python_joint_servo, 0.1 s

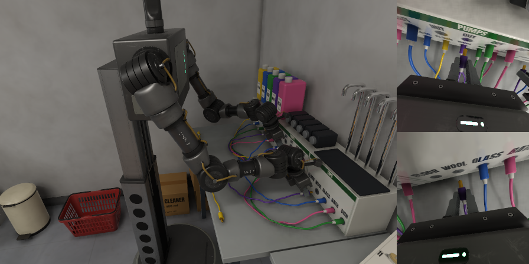R joints 23 3 -19 74 -22 -69 28, 616 -130 53, 41 10 -91, 23 -97 0, 16. L joints 23 4 -33 93 -23 -93 67, 562 104 126, 41 9 -91, 23 -97 0, 16. Torso joints 928. Base. Camera 293 -913 745, -11 88 -46, 99 9 -6
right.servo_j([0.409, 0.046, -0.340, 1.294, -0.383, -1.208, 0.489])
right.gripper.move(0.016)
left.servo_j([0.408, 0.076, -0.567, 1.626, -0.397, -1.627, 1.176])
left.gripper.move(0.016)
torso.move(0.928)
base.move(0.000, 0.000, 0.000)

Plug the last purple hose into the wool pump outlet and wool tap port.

right.servo_j([0.409, 0.046, -0.340, 1.295, -0.382, -1.209, 0.490])
right.gripper.move(0.000)
left.servo_j([0.406, 0.078, -0.567, 1.628, -0.396, -1.627, 1.176])
left.gripper.move(0.000)
